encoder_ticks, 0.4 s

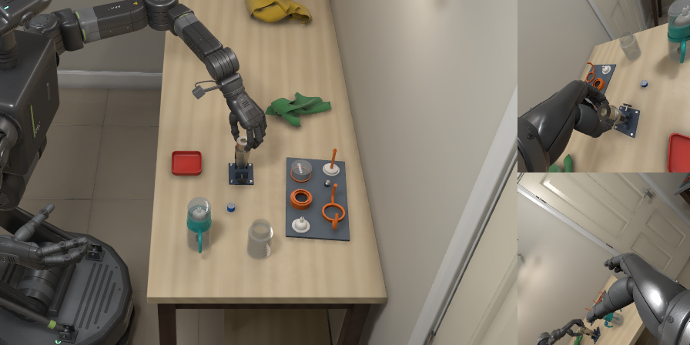R joints -4 35 77 131 98 -75 76, 294 -435 1181, 64 77 7, 77 -64 -3, 96, tips 15 -12 123, 21 106 124, 4 106 125, -13 107 122, -28 104 102. L joints 99 32 -91 83 84 -56 18, 597 82 980, 0 0 -100, -80 60 0, 28, tips 15 -26 124, 22 -69 126, 4 -69 125, -13 -62 121, -28 -65 110. Torso joints 259. Base. Camera 719 -1328 2356, -3 69 -73, 99 12 7
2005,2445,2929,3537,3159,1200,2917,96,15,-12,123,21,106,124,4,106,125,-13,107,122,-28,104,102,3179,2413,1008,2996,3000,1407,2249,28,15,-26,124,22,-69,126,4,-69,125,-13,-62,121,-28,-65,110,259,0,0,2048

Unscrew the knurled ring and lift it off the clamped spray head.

2005,2444,2929,3538,3158,1200,2917,96,15,-12,123,21,106,124,4,106,125,-13,107,122,-28,104,102,3241,2316,929,3035,2776,1170,2939,13,18,-50,117,21,-54,122,4,-63,123,-13,-62,121,-28,-65,110,259,0,0,2048
